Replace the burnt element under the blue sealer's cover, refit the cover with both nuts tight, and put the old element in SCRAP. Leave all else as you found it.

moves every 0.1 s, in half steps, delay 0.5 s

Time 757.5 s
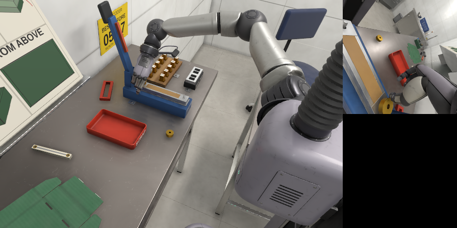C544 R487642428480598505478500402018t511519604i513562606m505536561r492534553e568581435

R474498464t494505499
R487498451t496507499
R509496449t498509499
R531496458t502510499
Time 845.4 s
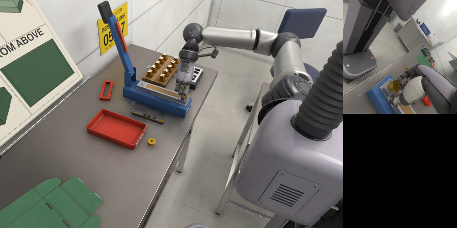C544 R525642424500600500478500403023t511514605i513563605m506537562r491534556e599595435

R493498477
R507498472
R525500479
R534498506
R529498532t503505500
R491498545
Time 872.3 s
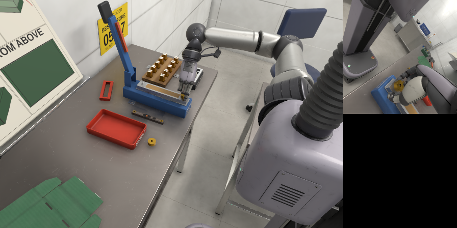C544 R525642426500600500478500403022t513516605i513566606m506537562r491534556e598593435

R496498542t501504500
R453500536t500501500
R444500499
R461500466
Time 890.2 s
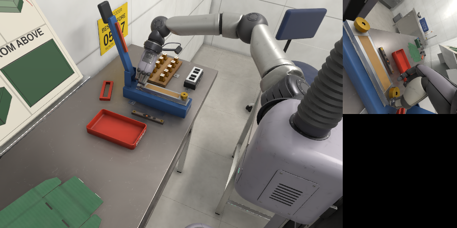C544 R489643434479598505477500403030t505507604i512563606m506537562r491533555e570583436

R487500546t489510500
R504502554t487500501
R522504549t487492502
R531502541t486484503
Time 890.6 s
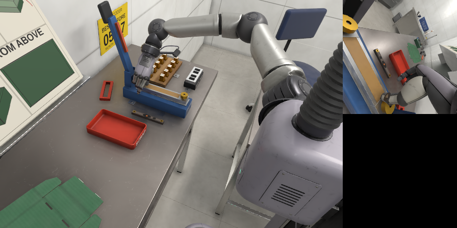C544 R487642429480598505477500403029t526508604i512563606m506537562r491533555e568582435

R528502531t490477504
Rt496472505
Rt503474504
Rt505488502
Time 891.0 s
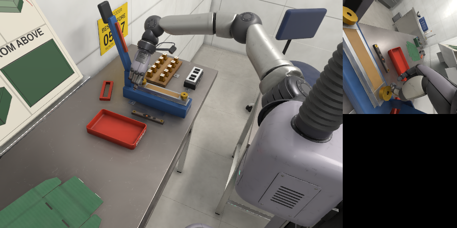C544 R484641434479598505477500403001t515536600i512563606m506537562r491533555e564583434

Rt506502501
Rt505508500
hold
hold
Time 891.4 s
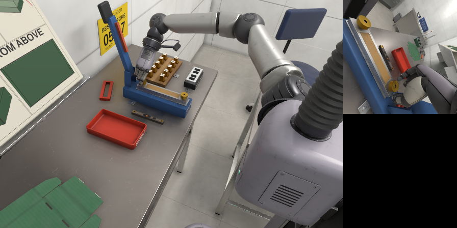C544 R488642439479598505477500403022t505515604i512563606m506537562r491533555e567583435

Rt501502500
hold
hold
R501498497501498497500
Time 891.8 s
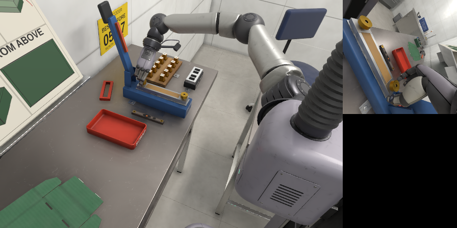C544 R488642438479598505477500403024t511513605i512563606m506537562r491533555e567583435

R499500498500488491500
R499500498499476485500
R497500499498466479500
R495500498499462476500
R496500497498460474500
R496500497499460476500
R498500496498470483500
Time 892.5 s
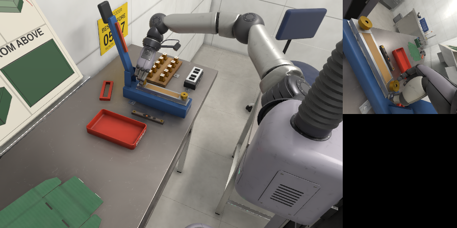C544 R488642439481598504479500402021t512516605i512563606m506537562r491533555e566583435

hold
R501498497500494496500
hold
hold
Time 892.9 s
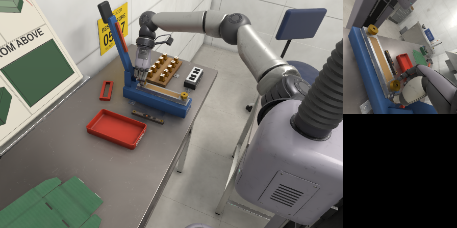C544 R488642439494600501500501400021t512516605i512563606m506537562r491533555e551584430

hold
hold
hold
hold
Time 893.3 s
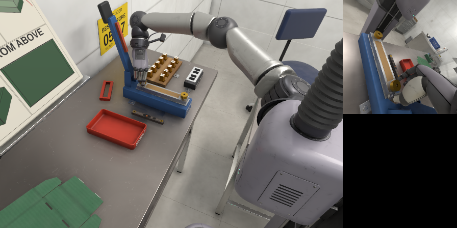C544 R488643438499600500510500401021t512516605i512563606m506537562r491533555e546585428

hold
Rt500505500i500493500
hold
Rt500505500i500493500
Rt500505500i500493500
Rt500505500i500497500
Rt500503500
R502498499t501512496i503484495m500500499r500500499
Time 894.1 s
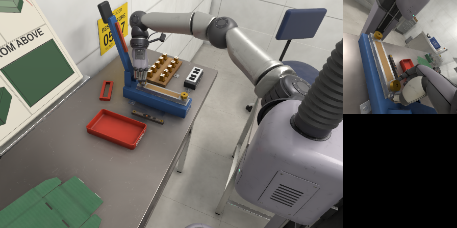C544 R488643439500600500510500401016t512519605i512558606m506537562r491533555e546585428

Rt502524491i505473489m500500497r500500498
Rt504532485i507465482r500500497
Rm500500497
Rm500500497r500500498
Ri507466482r500500498
R503498496500508500500m500500497r500500498
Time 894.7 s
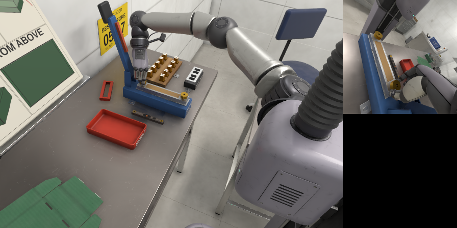C544 R488643438500600500510500401009t513524604i513554606m506537560r491534554e546585428

R503498496500526500500
R501498497500542500500m500500498r500501498
R502498499500552500500t504532485m500500498r500501498
R502498499500556500500
R502498499500558500500
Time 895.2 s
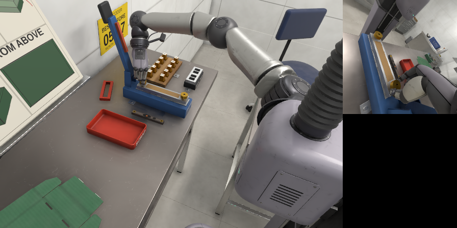C544 R488643439500600500510500400009t513524604i513554606m506537557r491534551e546585428

R501498497500560500500m500501499r500501499
R501498497500560500500e562494518
R501498497500558500500
R501498497500558500500
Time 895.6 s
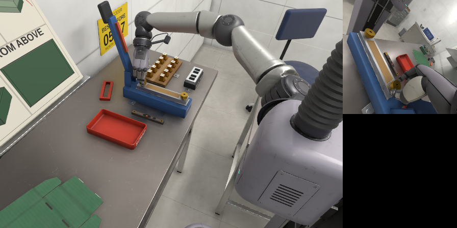C544 R488643438500600500489500401009t511524604i513554606m506537554r491534549e551584430

R501498497500558500500t508532485r500501499
R502498499501558502500
R502498499501558502500
R502498499500558500500
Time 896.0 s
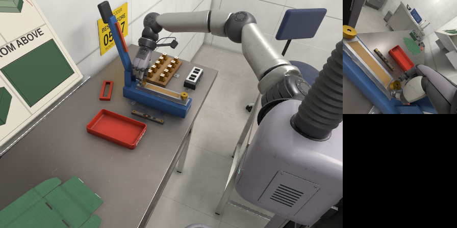C544 R488643438500600500459500409009t510524604i513554606m506538553r491535548e560582433

R501498497500550500500
Rt509532485
hold
hold
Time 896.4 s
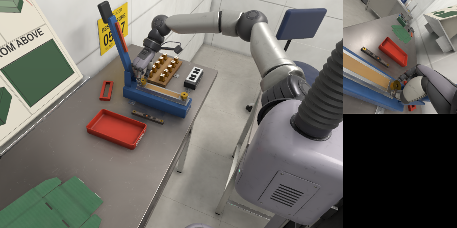C544 R488643438500600500433500426009t510524604i513554606m506538553r491536547e568581435

hold
hold
Rt507525490i504474488
Rt503509498i501490498
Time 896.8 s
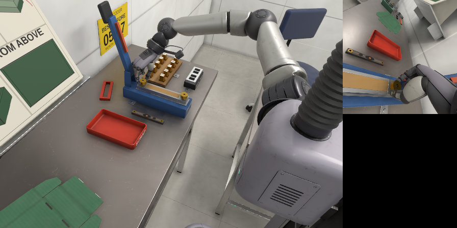C544 R488643438500600500417500445009t510524604i513554606m506538553r491536547e575580436

Rt500499500i500501500
Rt500498500i499502500
Rt501497500i500503500
R500498500t501496500i500503500
Rt502493500i500508499m500499504r500499504
Rt501495500i499505499m500500505r500498505
Rt501497500m500500505r500498506
Rm499500505r500499504
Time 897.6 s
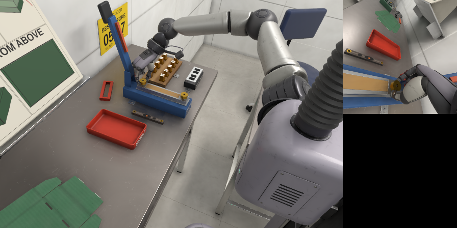C544 R488643438500600500416500445013t510522604i513557606m506538553r491536547e575580436

Rt501500500r500499503
Rm500499503r500500502
hold
Rr500500501
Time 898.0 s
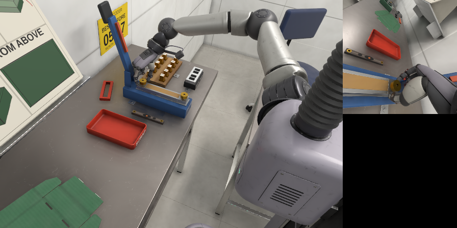C544 R488643439500600500416500445021t511516604i513563606m506537556r491535550e575580436

Rm500500501
hold
R501498497500494500500
R501498497500460500500
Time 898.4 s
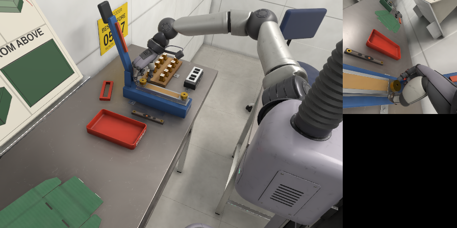C544 R488643439500600500416500445021t512516604i512563605m505536562r491534555e575580436

R501498497502422499500
R499498498500388500500
R498498496500380500500
R497498495498406501500
hold
R500498496498476501500
hold
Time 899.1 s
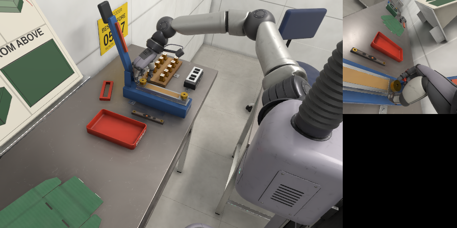C544 R488642439500600500426501433021t512516604i512563605m505536562r491534555e572580435

hold
hold
Rt500504500i500496500
Rt500505500i500495500
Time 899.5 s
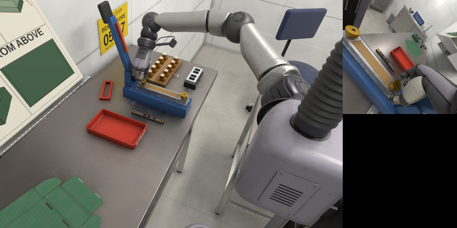C544 R488643438500600500471500404021t512516604i512563605m505536562r491534555e557582432

Ri500495500
Rt500504500i500495500
Rt500504500i500495500
Ri500494500
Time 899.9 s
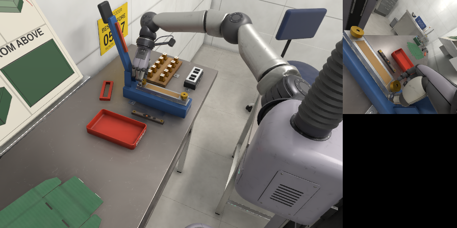C544 R488643438500600500473500404020t512517604i512563605m505536562r491534555e556583432

Rt501500500i500498500
Rt501512497i502487496m500500499r500500499
Rt503524491i505476490m500500497r500500497
Rt504532486i506469484
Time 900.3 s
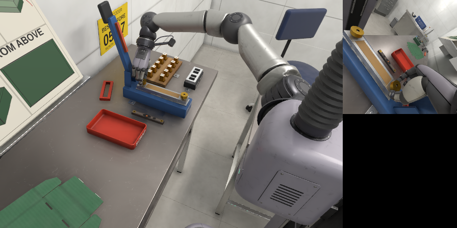C544 R488643438500600500473500404012t512521604i512557606m505536562r491534555e556583432

Rm500500497
Rt504532486i506469484m500500497r500500498
R502496499500502500500r500500498
R502498499500516500500m500500497r500500498
R502498499500532500500
R502498499500546500500m500500497r500501498e549498514
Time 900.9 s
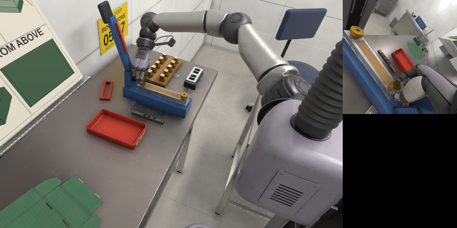C544 R488643438500600500473500404009t512523604i513554605m505537560r491534553e556583432

R501498497500552500500
R499498498501554502500
R499498498501556502500t509531486m500501498r500501498
R499496498500556500500
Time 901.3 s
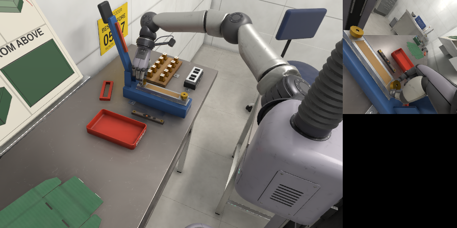C544 R488643438500600500472500404009t512524604i513554605m506537557r491534551e557583432

R500498500500556500500
R500498500500556500500t511531485r500501499
R500498500500554500500
R500498500500554500500
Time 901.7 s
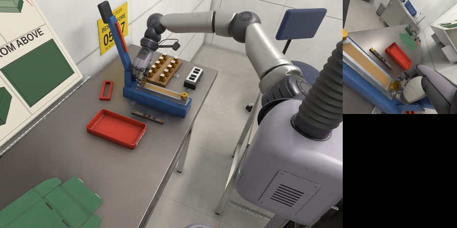C544 R488643438500600500449500414008t508524604i514554605m506537554r491535549e564582434

R500498500500552500500
R499496498501540502500t512531485
hold
Rt514531485i504469484
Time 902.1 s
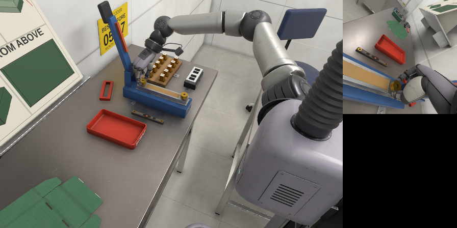C544 R488643438500600500423500436009t508524604i515554605m506538553r491536547e573580436

hold
Rt515532485
R500498500
Rt513525490i503475489
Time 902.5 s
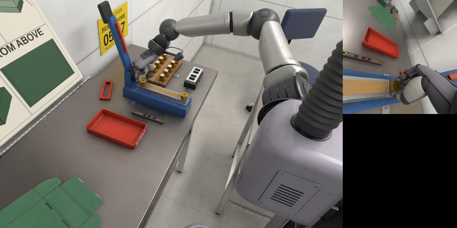C544 R488643438500600500411500455009t507524603i515554605m506538553r491536547e577579436

Rt504509498i500491498
R500498500501502497500t499499500i500501500
Rt499498500i501502500
R500498500t500497500i501503500
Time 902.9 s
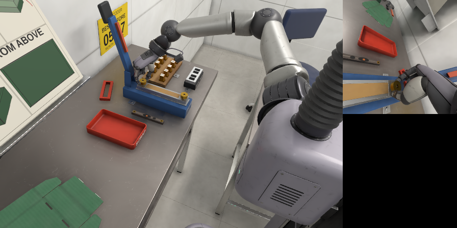C544 R488643438499600500409499459009t507524604i515554605m506538553r491536547e578579435

Rt501496500i501503500
Rt503493500i499507500m500499504r500499504
Rt504495500m500500505r500498505
Ri498502500m500500505r500498506
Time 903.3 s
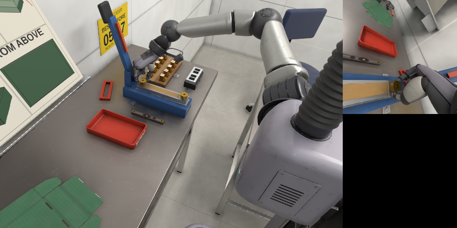C544 R488642438499600500409499459012t507522604i514556606m506538553r491536547e578578435

Rt503500501m500500505r500499504
Rm500500504r500499504
Rm500499504
hold
